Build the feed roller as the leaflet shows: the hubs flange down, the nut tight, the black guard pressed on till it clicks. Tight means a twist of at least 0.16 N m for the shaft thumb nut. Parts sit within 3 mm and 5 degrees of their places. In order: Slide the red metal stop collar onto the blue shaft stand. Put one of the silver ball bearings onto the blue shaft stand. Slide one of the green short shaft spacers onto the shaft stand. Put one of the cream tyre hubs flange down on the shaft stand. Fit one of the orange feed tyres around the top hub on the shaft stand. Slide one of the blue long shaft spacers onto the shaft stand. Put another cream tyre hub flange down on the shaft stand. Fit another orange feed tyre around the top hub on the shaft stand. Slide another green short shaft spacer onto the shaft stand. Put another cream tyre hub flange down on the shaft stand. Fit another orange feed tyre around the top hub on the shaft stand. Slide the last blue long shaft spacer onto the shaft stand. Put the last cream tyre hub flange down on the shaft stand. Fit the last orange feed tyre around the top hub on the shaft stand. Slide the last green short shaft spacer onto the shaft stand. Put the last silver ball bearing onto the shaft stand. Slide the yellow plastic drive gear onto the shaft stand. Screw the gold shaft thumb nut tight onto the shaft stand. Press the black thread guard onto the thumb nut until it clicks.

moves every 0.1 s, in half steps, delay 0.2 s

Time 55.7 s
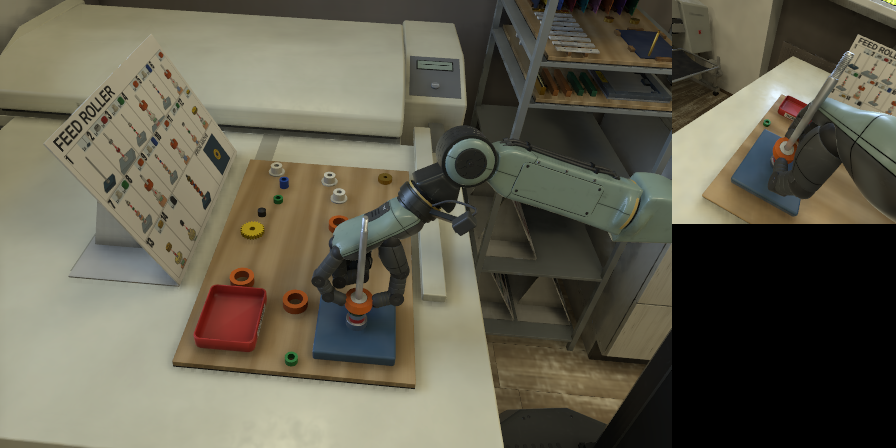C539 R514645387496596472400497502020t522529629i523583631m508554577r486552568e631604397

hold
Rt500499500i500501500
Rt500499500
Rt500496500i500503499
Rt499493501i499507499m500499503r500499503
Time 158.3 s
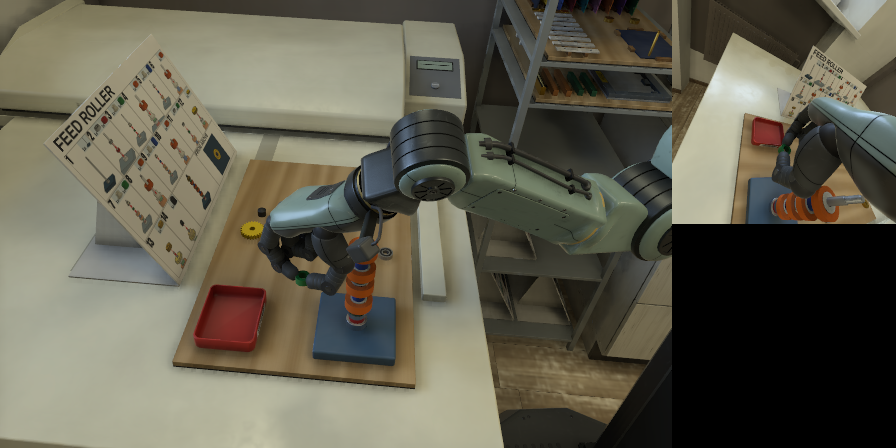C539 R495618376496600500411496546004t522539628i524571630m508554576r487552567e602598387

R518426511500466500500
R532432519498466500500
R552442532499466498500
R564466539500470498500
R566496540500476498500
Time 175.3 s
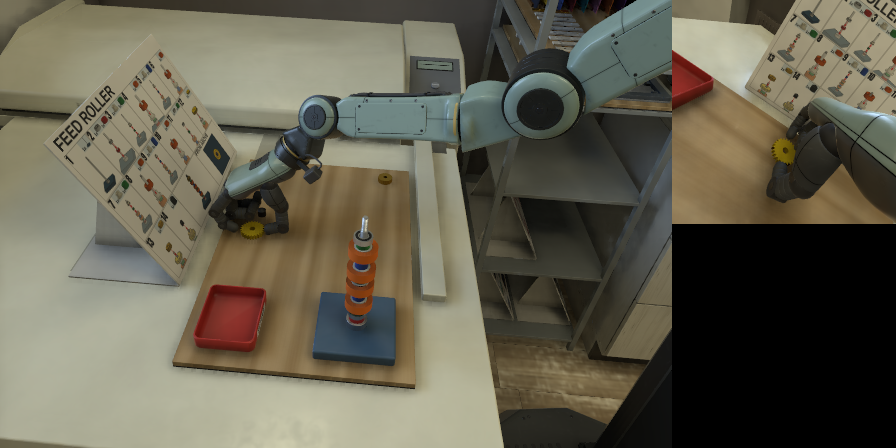C539 R467661444497599490400497502028t522524629i522588630m508552589r487548580e574577423

Ri500495500
Rt500501500i499500500
Rt500503500i500498499m500500499r500500499
Rt501506499i501495498m500500496r500500496
Rt501508498i502492497
Ri501493497m500500496r500500496
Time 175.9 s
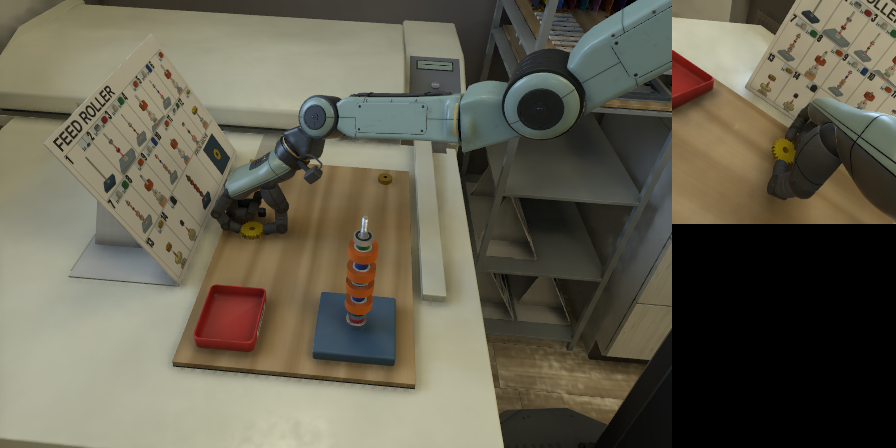C539 R467661444497599490400497502022t522527628i523584630m508552588r487548578e574577423

Rt500508498i501491497m500500496r500500497
Rm500500496r500500497
Rm500500496r500500497
R500498500m500500496r500501497
R500482500
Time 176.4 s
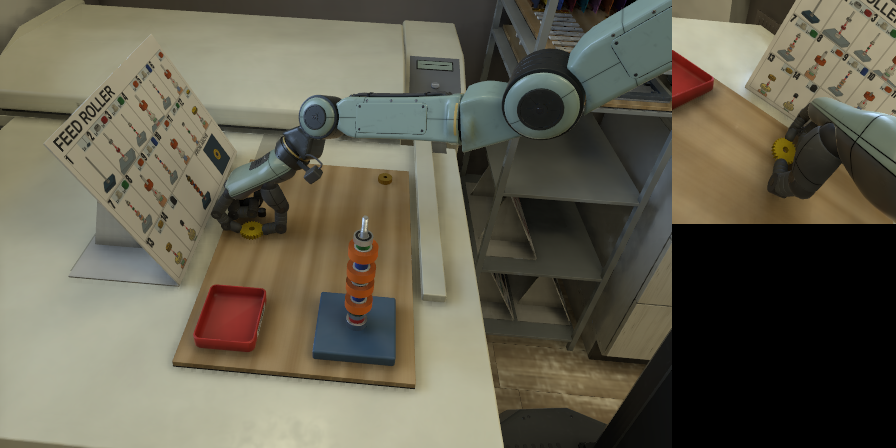C539 R467661444497599490400497502021t522528628i523583630m508553581r487548573e574577423

R501464496m500500497r500501497
R512450485
R521446474m500501498r500501498
R527444468
R531444460m500501499r500502499
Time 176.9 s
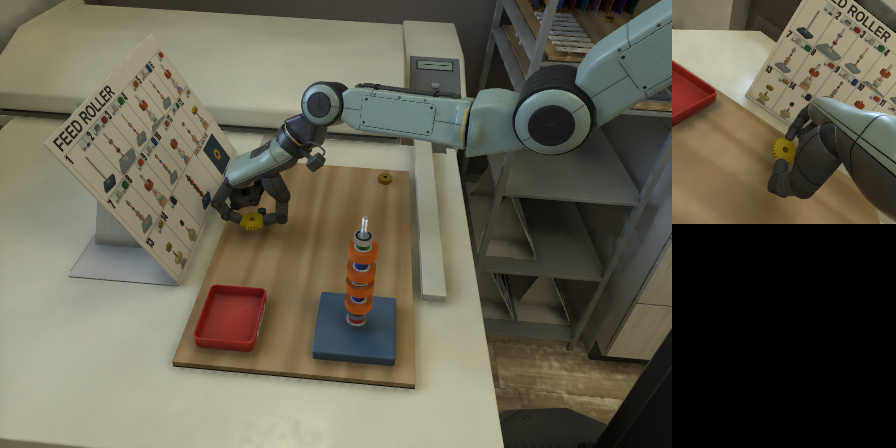C539 R469651441496599490400496502021t522528629i523583630m508553577r487550569e581584420

R534442455
R540436450
R543430445
R546426442
R546426444
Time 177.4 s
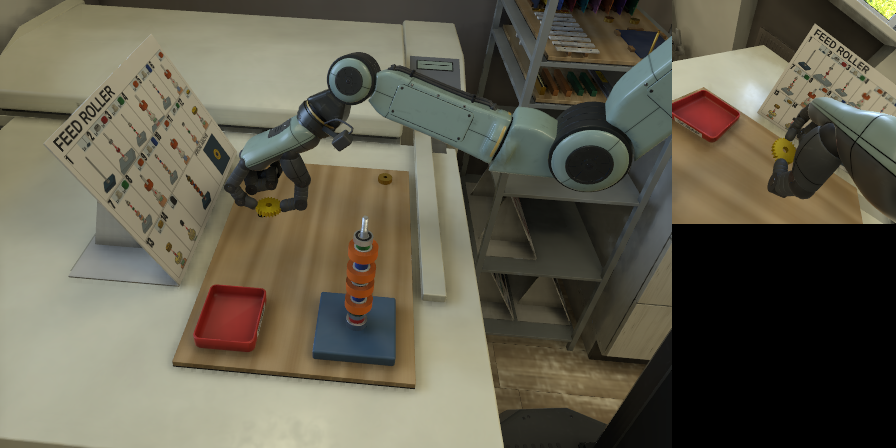C539 R480634429496599490400496503021t522528629i523583630m508554576r487552568e593593412

R544428443
R544428443
R544426443
R546426444
R547430440
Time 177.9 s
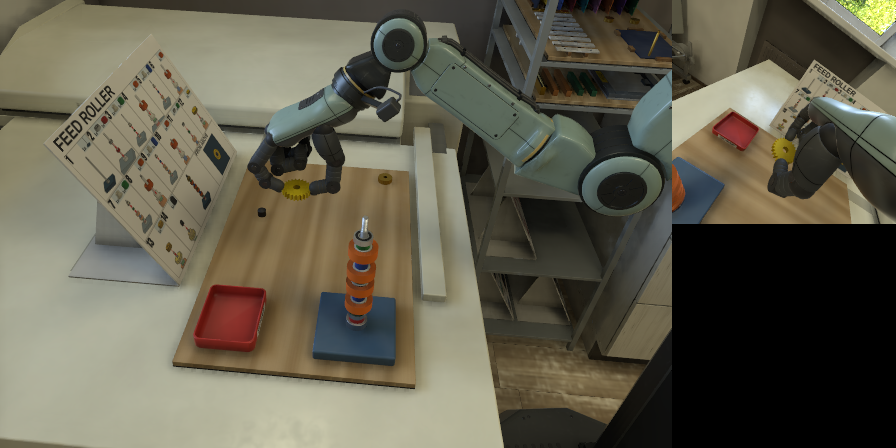C539 R493613414495599490400496503021t522528629i523583630m508554576r487552568e600597406

R550436434
R553450429
R556466426
R553490429
R545512437
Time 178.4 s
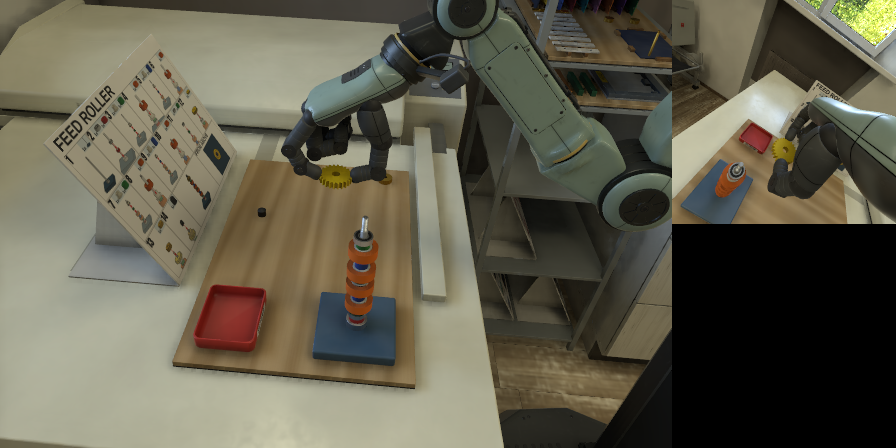C539 R507598396495599490400496503021t522528629i523583630m508554576r487552568e605599400

R526528461
R510532486
R500520498
R500508502
hold
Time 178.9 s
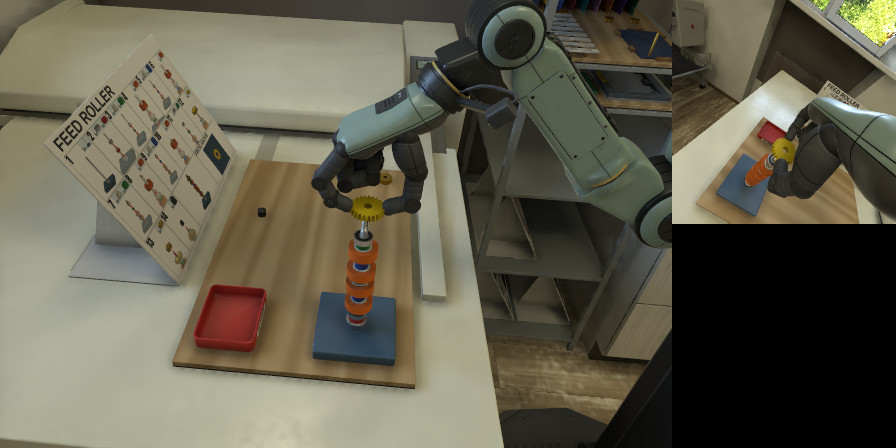C539 R514603387496599490400497502021t522528629i523583630m508554576r487552568e613601397

hold
hold
R498502500
R498510500
R500518500
